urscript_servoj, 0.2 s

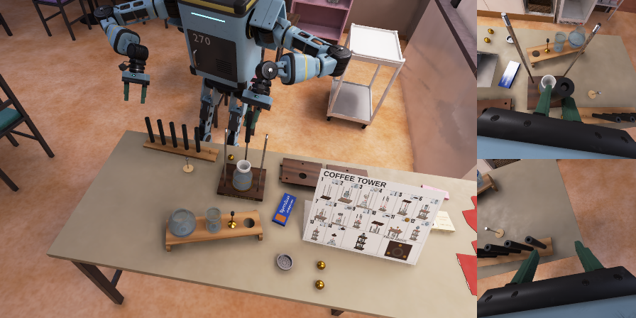R joints 84 56 -91 126 -138 66 -115, 456 -198 216, 55 15 -82, 26 -96 0, 70. L joints 63 82 -56 132 51 -67 58, 441 374 302, 65 3 -76, 5 -100 1, 20. Torso joints 506. Base. Camera 1191 670 993, -61 -27 -74, -45 89 5
servoj([1.4612, 0.9727, -1.5846, 2.2076, -2.4046, 1.1548, -2.0091]) # right
rq_move(94) # right
servoj([1.1051, 1.4315, -0.9804, 2.3049, 0.8949, -1.1679, 1.0193]) # left
rq_move(209) # left
set_torso([0.506])
set_base([0.000, 0.000, 0.0000])

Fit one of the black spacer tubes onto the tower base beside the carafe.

servoj([1.4609, 0.9717, -1.5848, 2.2049, -2.4039, 1.1537, -2.0103]) # right
servoj([1.0094, 1.4084, -1.0339, 2.2739, 0.7555, -1.0854, 1.0746]) # left
rq_move(219) # left
set_base([0.000, 0.000, -0.0003])
